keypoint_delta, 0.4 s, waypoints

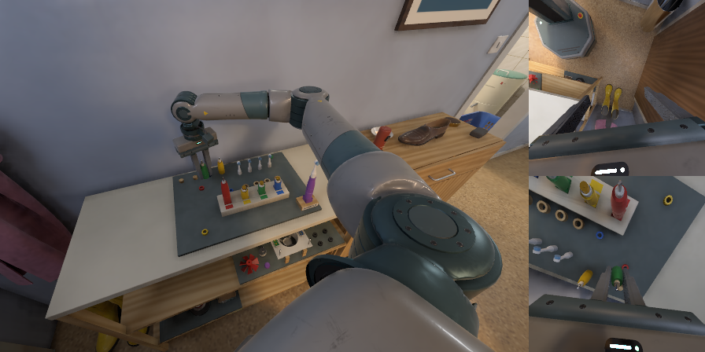R -219 513 541, -1 100 1, -80 0 -60, 25. L -633 342 -117, 0 100 0, -72 0 -70, 128. Base. Head -44 44. Camera 599, 0 70 72, 100 0 0

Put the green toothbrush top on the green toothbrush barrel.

R652464465474501488531501505 L500500500500499500500500500 B500500500
